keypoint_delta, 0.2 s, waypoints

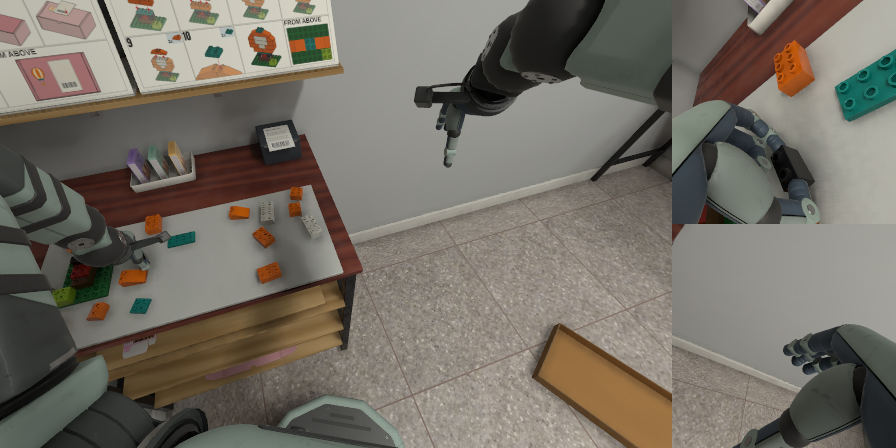R 184 294 400, 0 100 0, 14 0 99, 81, tips 13 -10 103, 18 89 104, 3 90 105, -11 90 102. L -451 579 342, 0 100 -1, 66 -1 -75, 16, tips 14 -19 91, 15 -58 91, 5 -37 57, -8 -34 51. Base. Camera 1398, 0 79 61, 100 0 0

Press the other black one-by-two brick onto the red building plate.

R500500500 L491475494489500512506500487t501488495i502513494m500500497r500500499 B500500500
